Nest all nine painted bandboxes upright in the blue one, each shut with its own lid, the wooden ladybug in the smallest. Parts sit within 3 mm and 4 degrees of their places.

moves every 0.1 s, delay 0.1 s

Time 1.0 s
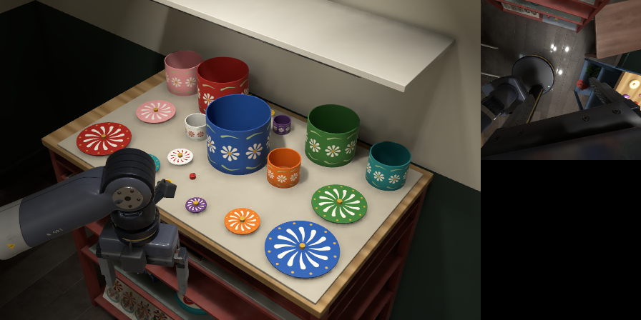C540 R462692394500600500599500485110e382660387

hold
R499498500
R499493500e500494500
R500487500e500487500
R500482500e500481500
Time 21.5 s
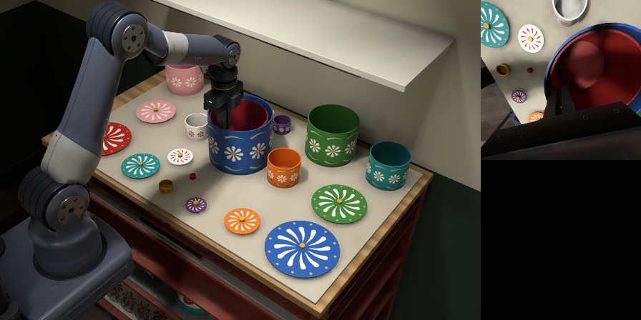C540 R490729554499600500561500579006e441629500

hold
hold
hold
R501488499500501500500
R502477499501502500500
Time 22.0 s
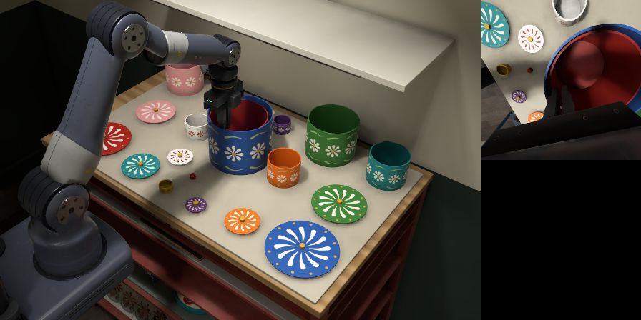C540 R490729554499600500561500579006e440628499

R507473500502506499500
R514477500503511498500
R519485500503515497500
R521492501504517497500
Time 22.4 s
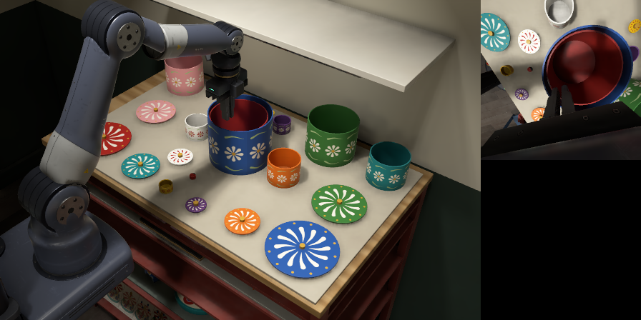C540 R495719555502600504570496571006e440627496

R522497501505518497500
R523499501505518497500
R523500501506518497500
R522501502506517497510
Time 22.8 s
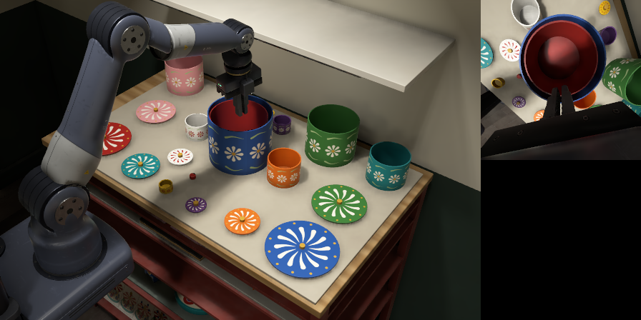C540 R504717555507599508585490552006e442628496

R522501501506517497500
R522501501506517497522
R522499501507517497500
R521499501507517497523
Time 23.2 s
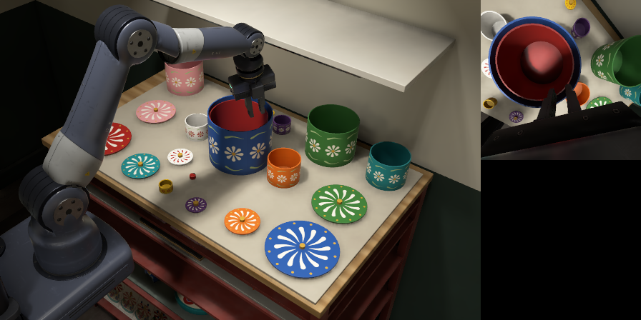C540 R515718556515598515595482524029e446630496

R521499501508517497500
R521499502508517498524
R521498502508517498500
R521497502508516498523
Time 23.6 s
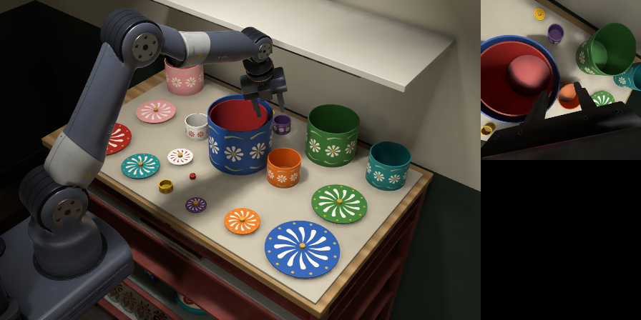C540 R524718557523595521597478497061e449631496

R521497502509516497500
R521498502510516497512
R521499503510516497500
R521500503510515498500
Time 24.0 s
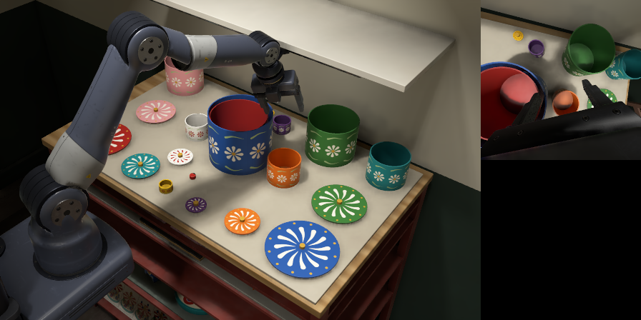C540 R534717558532591527592476470085e452633495

R521501503511515498500
R521502503511515497500
R520503504511515497500
R521503505512515497500
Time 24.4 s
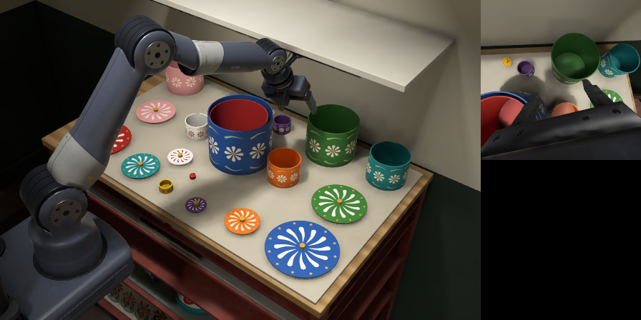C540 R542718560541586532584479449085e454635496

R523504505512514498500
R524505506512514498500
R524507508512513498500
R525508510512512498500
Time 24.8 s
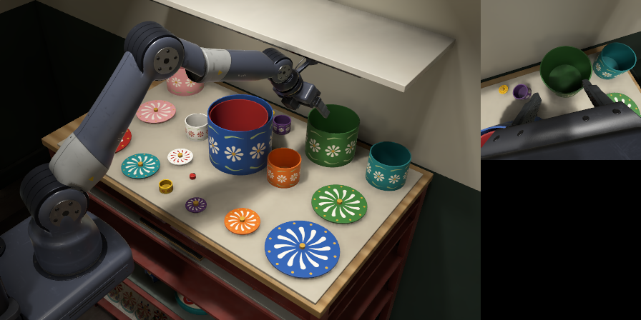C540 R552720563551578536569488429085e458639497

R525510510510510499500
R523512510508507499500
R518511509505504499500
R512508506503502499500
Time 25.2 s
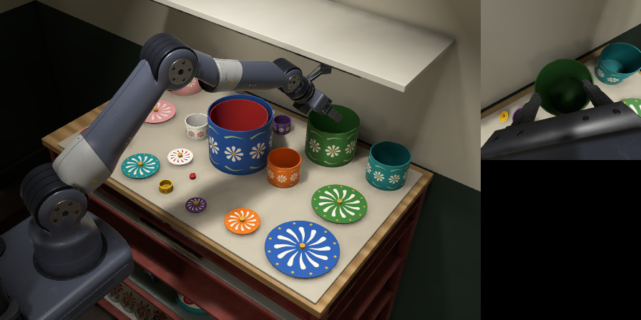C540 R564726568558571540557499418085e466650502

R506504503
R502502501
hold
hold
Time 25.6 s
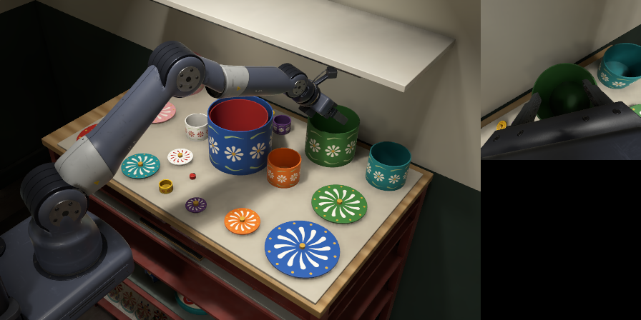C540 R567728569559570540556500417085e468652503

hold
hold
R506506503498500503500
R513515507496501505500
R512526507495501508500
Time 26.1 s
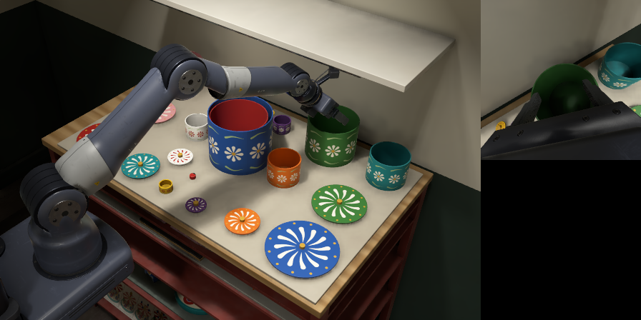C540 R569731571556574538556500417085e470658505

R507530505494500509500
R505528502494500508500
R504523502495500507500
R502516502497500505500
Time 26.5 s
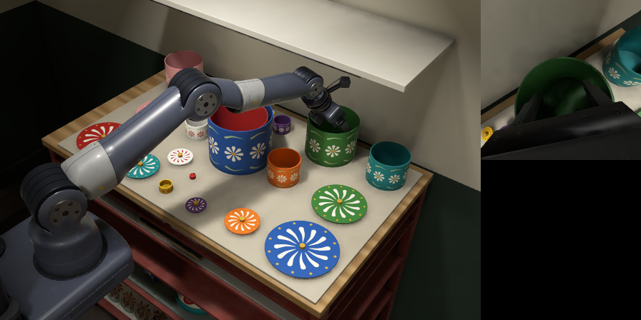C540 R572743573546583531556500417085e476675509

R501511501498500504522
R500505500
R500501499
hold
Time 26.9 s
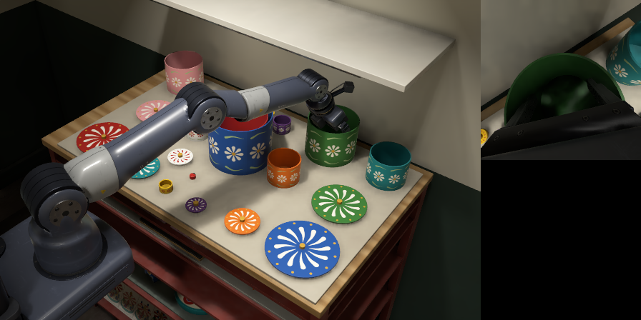C540 R573747573543585529556500417104e478681510

hold
hold
R497488499501500499500
R495476498502500497500
R489463495505501494500
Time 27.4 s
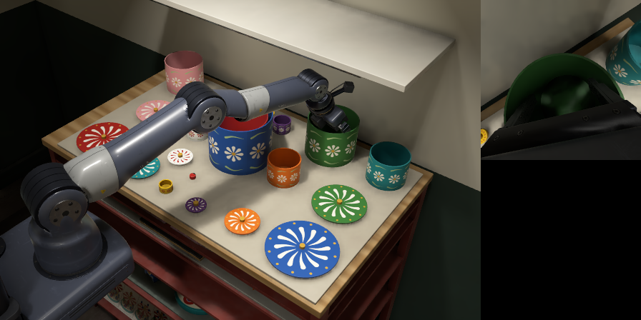C540 R572744573544584530556500417104e477675509

R481459491508501493500
R475456486509501492500
R472457481509500492500
R472458478507499493500
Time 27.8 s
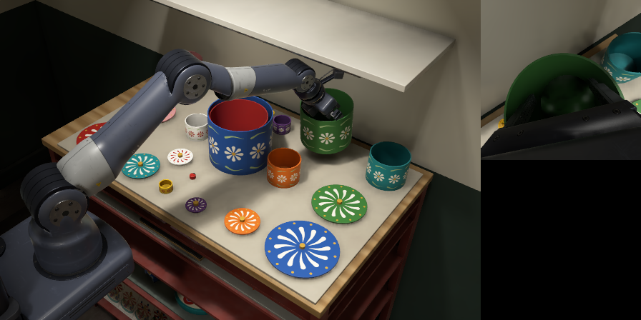C540 R566729570553576537555503416104e469654503

R473459476505499494500
R473461476503498496500
R471462476501497497500
R466466481499496499500
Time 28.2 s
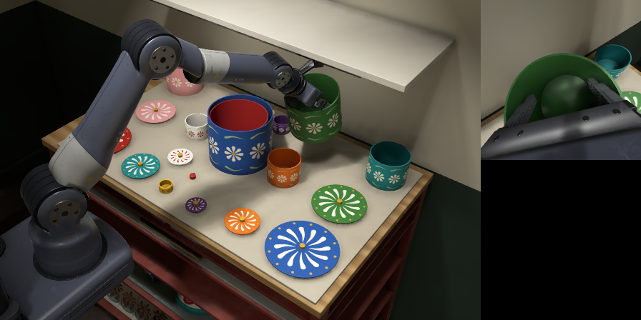C540 R554711560559568544556505418104e455634493

R460473490498496501500
R455481501497496503500
R451488511495496505500
R451495519493495506500
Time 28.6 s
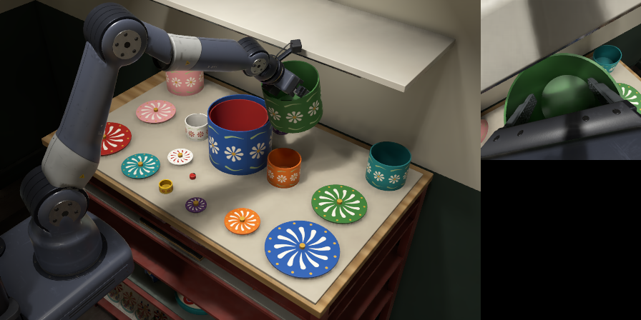C540 R535699556555570546562503421104e438621485

R452500523492494506500
R454505523492493507500
R458508522492492507500
R466514518493493506500
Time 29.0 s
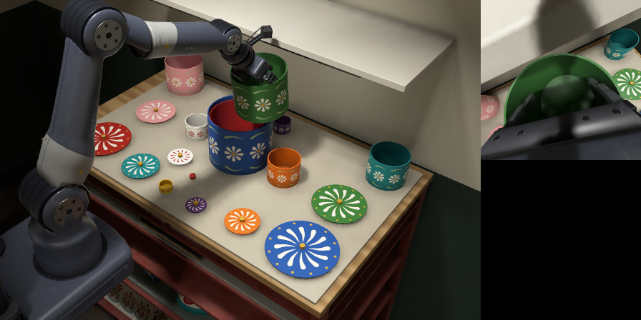C540 R514699566544579542569501427104e432620488

R476518513495494505500
R486517506497496503500
R493514502498497501500
R497509500
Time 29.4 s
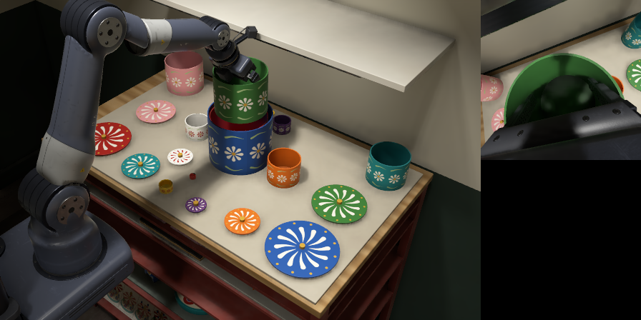C540 R505707571536585539574500433104e433621491

R499504500
hold
hold
hold
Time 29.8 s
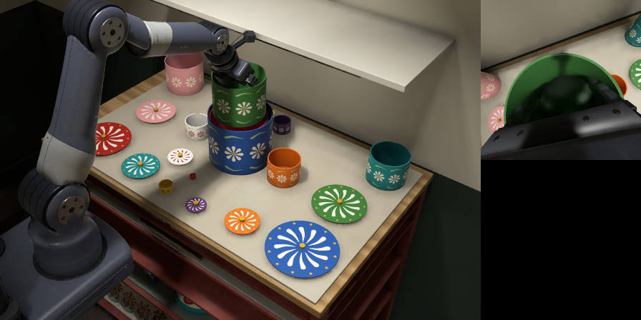C540 R505709572536585539575499433104e433622492

R500509499
R500522500501500501500
R500535500
R500543500
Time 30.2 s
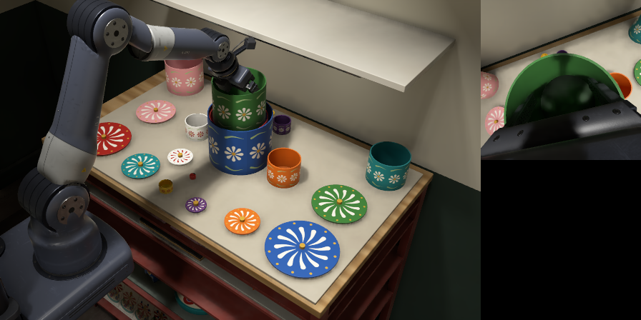C540 R505715572535585540575500433104e434623493

R500548499
R500546499
R500540499
R499532499
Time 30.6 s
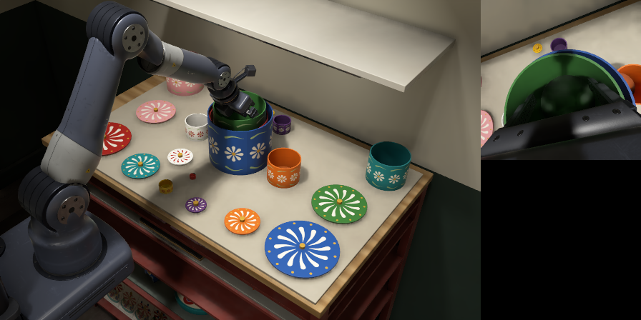C540 R505737572535585540574500433104e442631502

R499522499
R499515499
R500506499
hold
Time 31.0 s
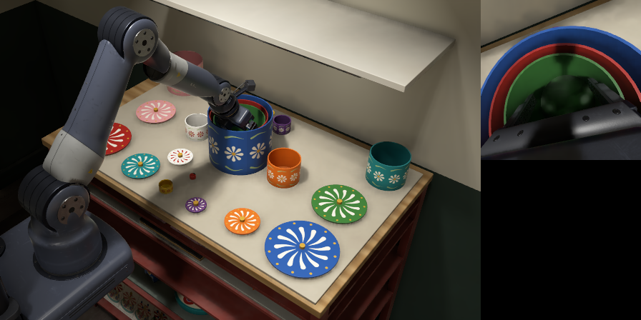C540 R505744572535585540574500433104e445634505

hold
R500500498500500500490
R500500499500500500490
R500500499500500500490
hold
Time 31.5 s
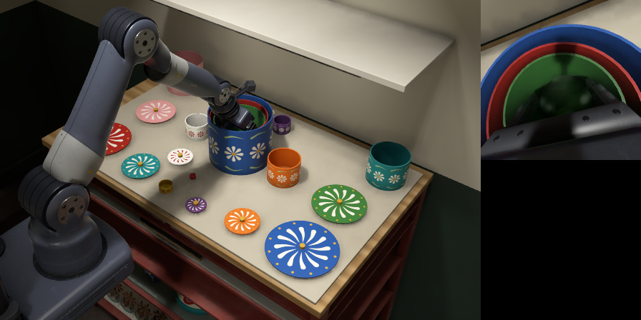C540 R505745572535585539574500433094e445634505

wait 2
R499487499
R499473499
R500460499500500500503
R499454499
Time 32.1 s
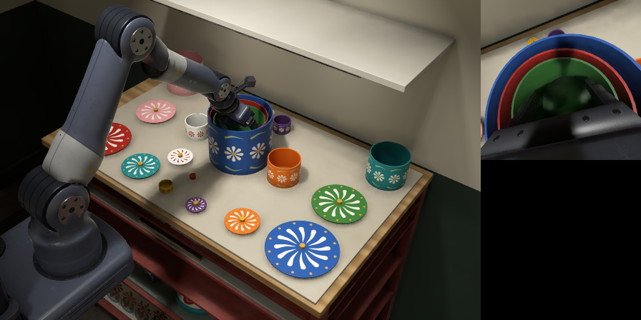C540 R505737572535585539575500433094e441629501

R494457503
R489464509
R488474511
R489483508
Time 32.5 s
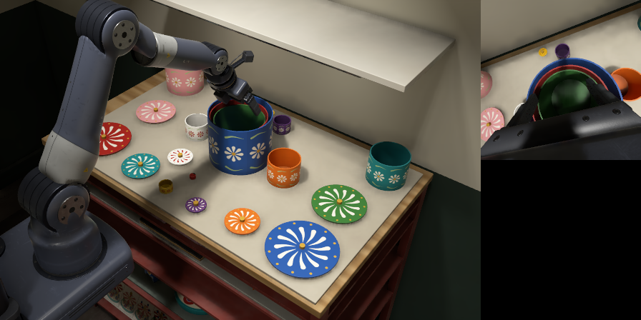C540 R502720574535585539575500433097e435624497

R494491504
hold
hold
hold
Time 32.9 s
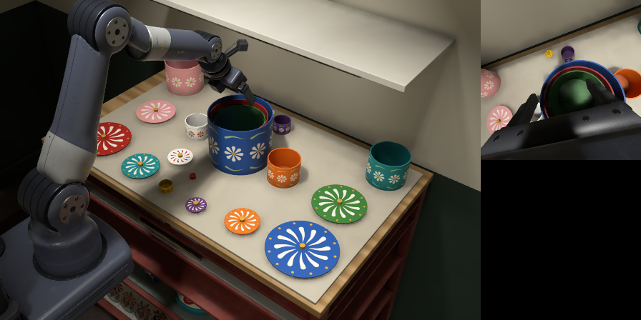C540 R500717576535585539575500433097e434624496

R499499499 B500501500
B500508500
B501521500
B502536500
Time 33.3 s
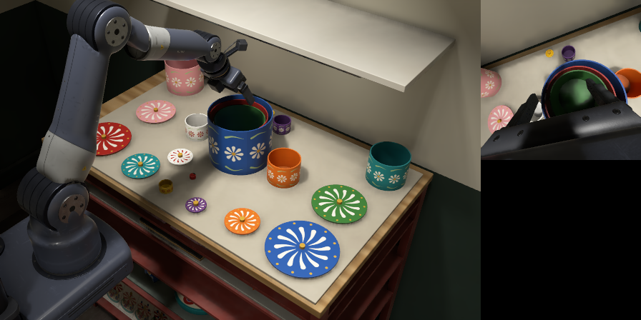C540 R499717577534585539575501433097e433624497

B503547500
B503555500
B503558500
B503558500
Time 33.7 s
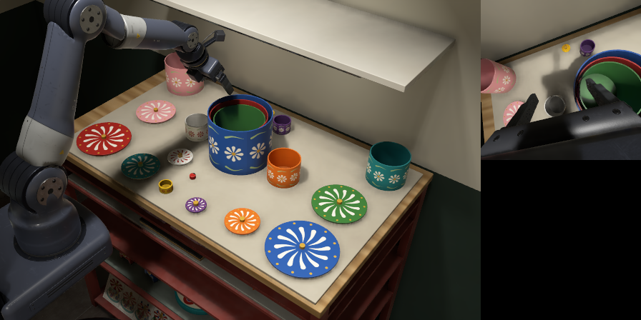C540 R483717592535585539575500433097e419624510

B503553500
B503544500
B502531500
B501517500
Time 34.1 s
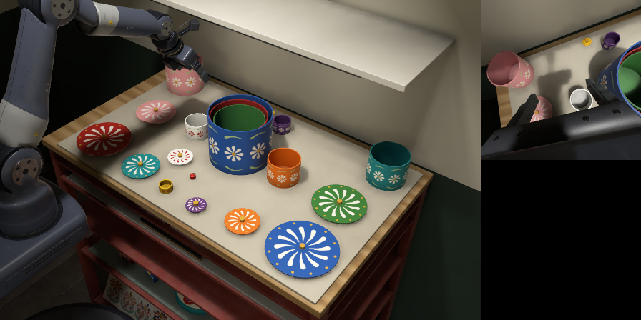C540 R465717607535585539575500433097e400624527

hold
hold
hold
hold
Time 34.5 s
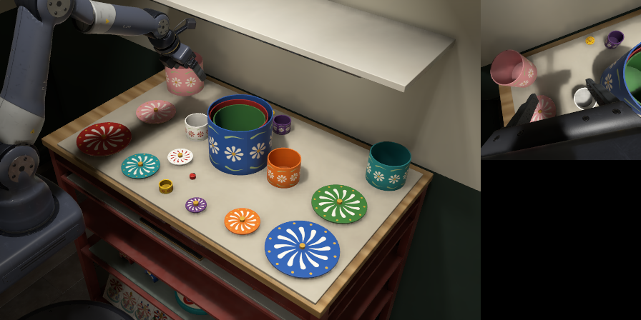C540 R465717608535585539575500433097e399624528

hold
hold
hold
R496502508
R492505518501500499500
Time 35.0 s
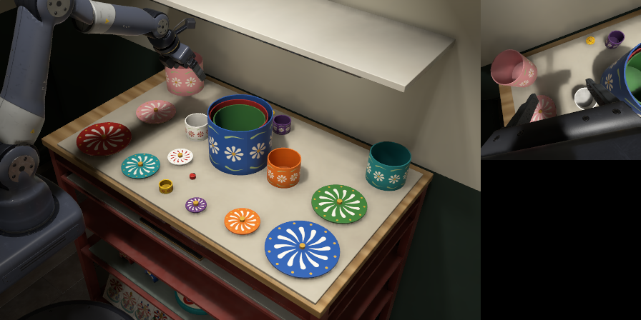C540 R465717608535585539575500433097e399624529

R488509528502501499500
R485511535502501499495
R482512540502501499500
R482512543502501499494
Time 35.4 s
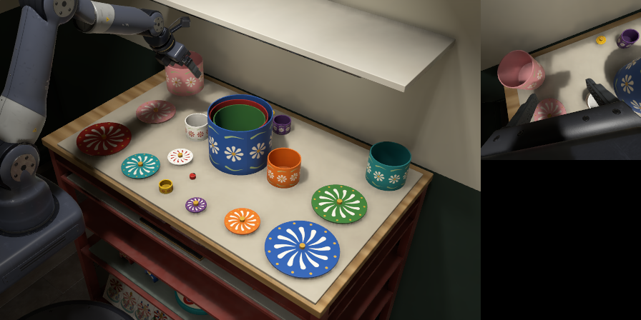C540 R460721620536584540574501433093e398628535

R483513544502501498500
R484513544
R487512541502501499500
R490511538
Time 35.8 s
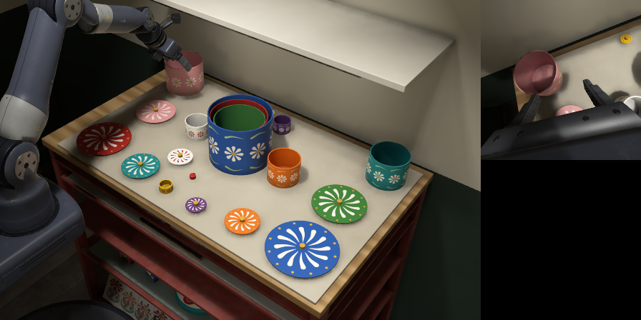C540 R453727639538583541573500432087e397637548

R495509533500501500500
R499506526499501501497
R502503519
R504501513
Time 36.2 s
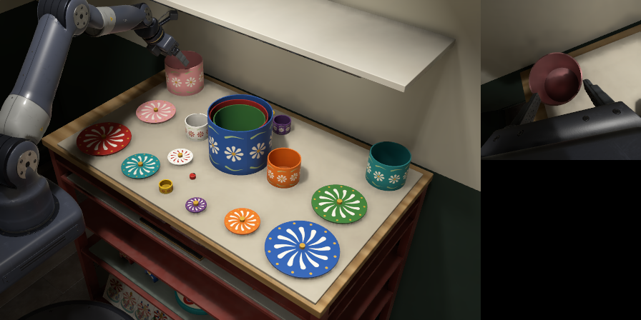C540 R450732654539583541572501430087e398647559

R504501506500500500500
hold
R501500499
hold
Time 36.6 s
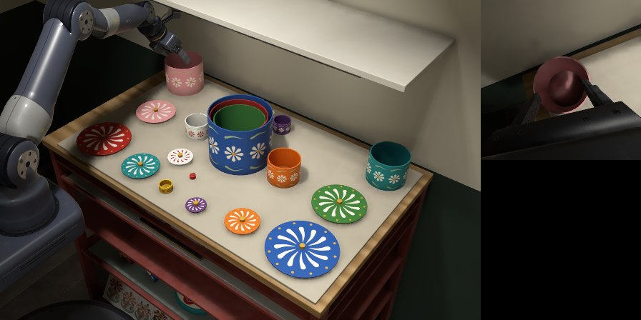C540 R452732658539583540572500430084e398652562

R500499499
hold
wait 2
R505507503497500503500
R508514507495500505500
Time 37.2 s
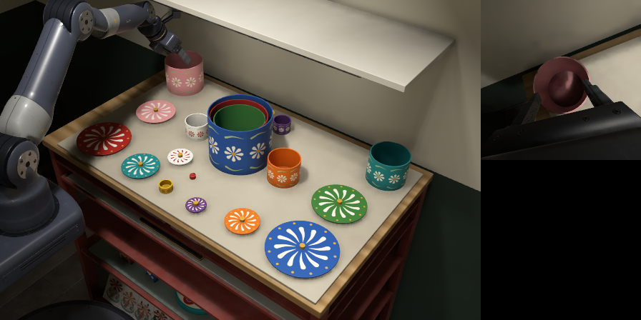C540 R452733658538583540572500430084e399654563

R508516507493500507500
R505511504492500508500
R504508502493500507500
R503507501494500506500
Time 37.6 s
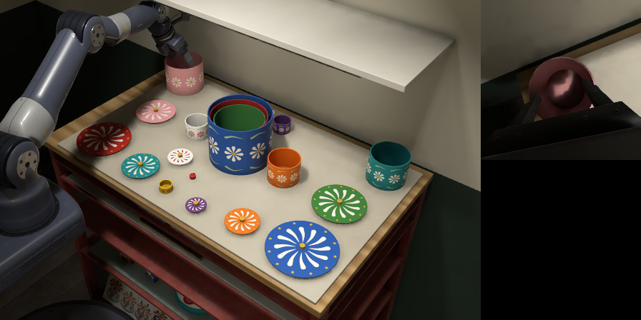C540 R455739661529591530572500430084e404668569

R502505501496500505500
R501504500497500503518
hold
hold
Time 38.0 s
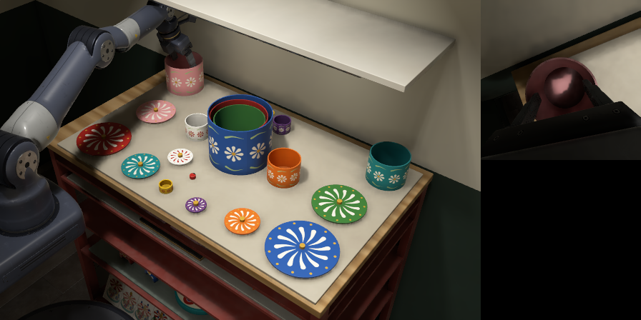C540 R456741662523594525572500430094e406677571

hold
hold
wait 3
R501498499
hold
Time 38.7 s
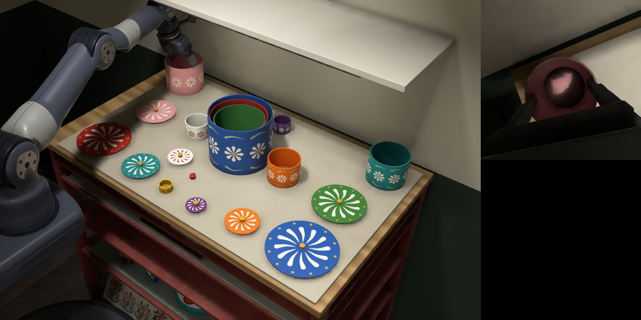C540 R456741662523594525572500430100e406677571

hold
hold
R499497497501500499500
R497495495503500497500
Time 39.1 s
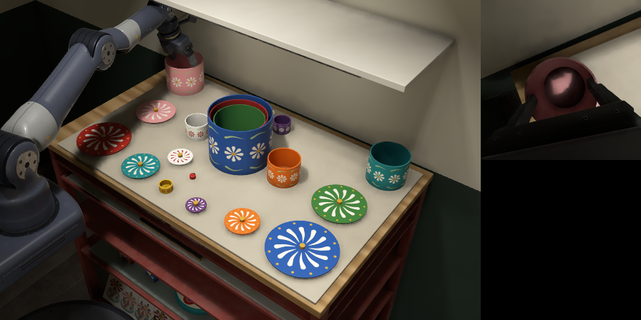C540 R456741662524594525572500430100e406677571

R496494493503500496500
R495494490504500496500
R494491483506501495500
R492485474507501494500
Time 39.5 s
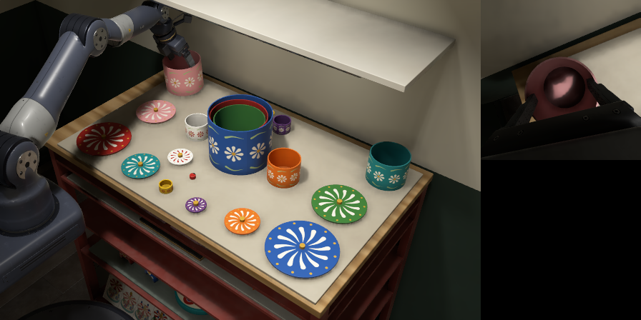C540 R454739658530590531571500430100e402660566

R492477464507500495500
R495473456505500496500
R500471451502501498500
R504473451499502501500
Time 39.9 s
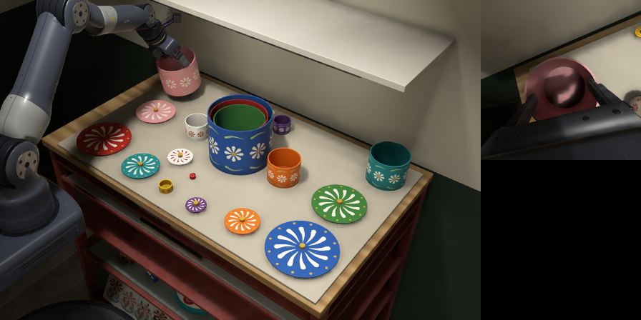C540 R451728641536585538571501429100e398639551

R509472451497502503500
R513472452496501504500
R516472453496501503500
R519471454496502503500
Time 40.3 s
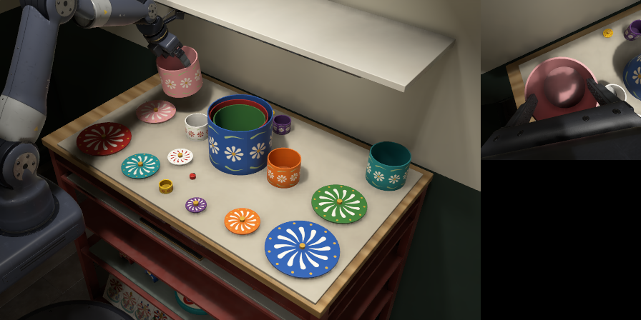C540 R456717623534588534570501428100e397629539

R521471456497502503500
R523471457497502502500
R525471457497502502500
R528473458497502502500
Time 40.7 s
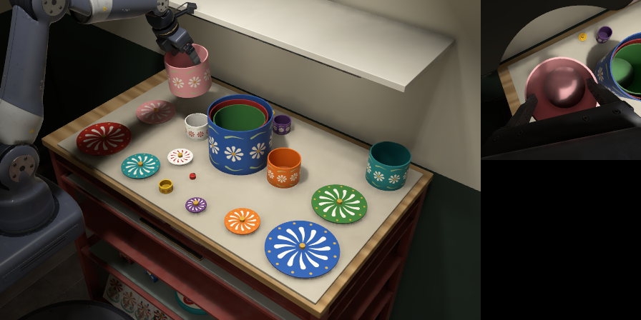C540 R465705604531590529568501426100e397622527

R532480459497502502500
R536486460498503502500
R538494461498503502500
R540499462498502502500
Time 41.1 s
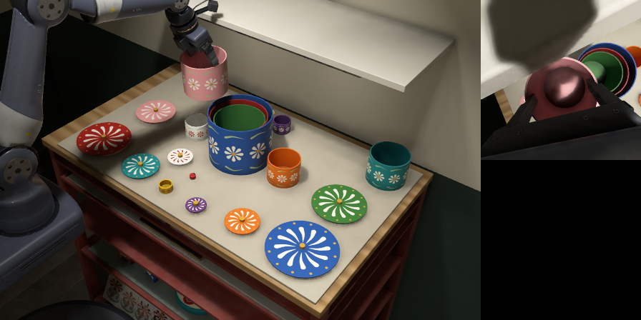C540 R481697585529592525565500424100e401621518

R541504464498502502500
R538507468499502501500
R533510473499502501500
R525512479499502501500
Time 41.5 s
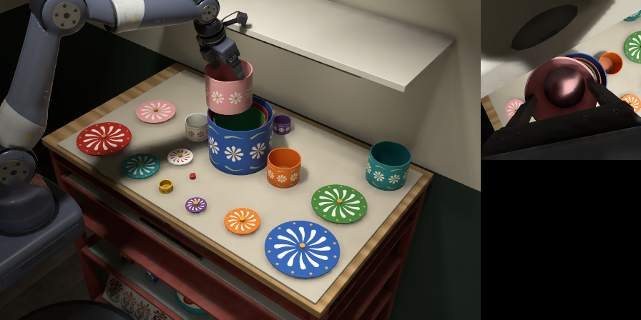C540 R498700571527594522563501422100e411625516

R516513487
R509512492
R503508496500500500500
R500503498
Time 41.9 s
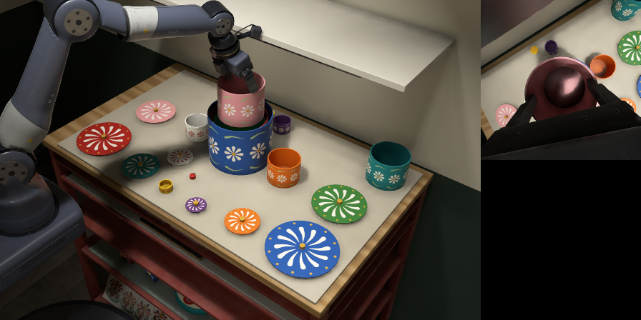C540 R503706567526594522562501421100e415627516

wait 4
R499499500
hold
R499499500
hold
hold
R497508499
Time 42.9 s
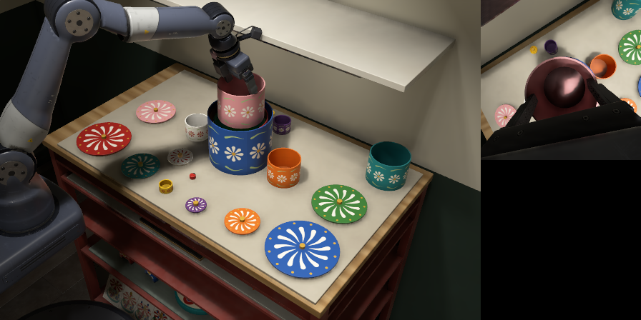C540 R503706567526594522562501421100e415627516

R496519499500500499500
R497531499
R499539500
R500542500
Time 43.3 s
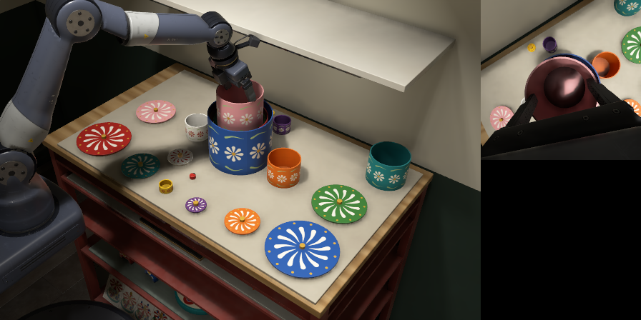C540 R502716567527594522562500421100e418629518

R499541500
R499536499
R499529499
R500520499
